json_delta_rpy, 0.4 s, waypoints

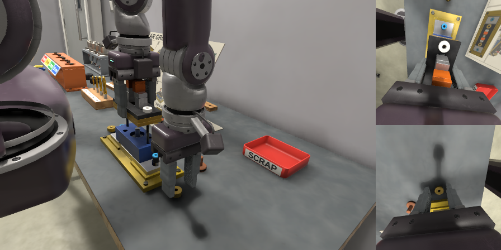R 298 -170 39, 0 1 -100, -100 -1 0, 40. L 297 6 128, 0 1 -100, 100 2 0, 56. Base. Camera 90 -442 317, 57 71 -42, 80 -60 6

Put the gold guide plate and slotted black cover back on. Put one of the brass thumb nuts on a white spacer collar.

{"right": {"position": {"x": 0.0, "y": 0.1, "z": 0.0}, "rotation": {"roll": -0.1, "pitch": 0.0, "yaw": 0.0}, "grip": 0.43}, "left": {"position": {"x": 0.1, "y": -0.4, "z": -7.0}, "rotation": {"roll": 0.0, "pitch": -0.1, "yaw": 0.1}, "grip": 0.49}}
